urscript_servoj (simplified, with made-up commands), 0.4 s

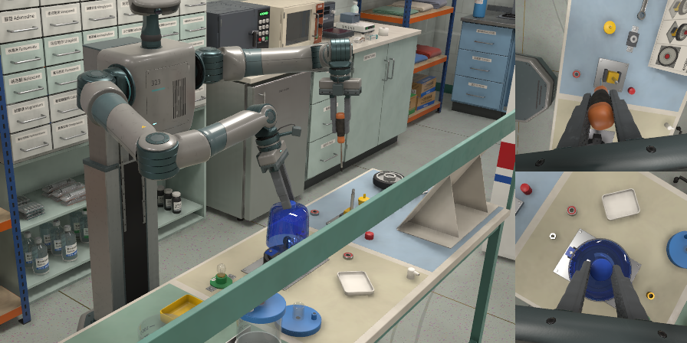R joints 82 23 -82 110 -114 87 62, 619 -10 209, 32 13 -94, 39 -92 0, 34. L joints 90 62 -72 114 -88 104 163, 548 367 318, 10 2 -100, 93 35 10, 29. Torso joints 734. Base. Camera 1623 -1442 1020, -57 73 -38, 78 63 3
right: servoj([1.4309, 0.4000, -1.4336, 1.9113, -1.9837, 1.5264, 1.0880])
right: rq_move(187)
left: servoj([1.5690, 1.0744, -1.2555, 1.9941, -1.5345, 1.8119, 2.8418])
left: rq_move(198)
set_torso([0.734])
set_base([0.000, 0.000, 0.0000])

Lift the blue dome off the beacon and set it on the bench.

right: servoj([1.5119, 0.3008, -1.3890, 1.8960, -1.8882, 1.5641, 1.0395])
right: rq_move(197)
left: servoj([1.5710, 1.0743, -1.2545, 1.9931, -1.5327, 1.8139, 2.8412])
left: rq_move(217)
set_torso([0.733])
set_base([0.000, 0.000, -0.0002])
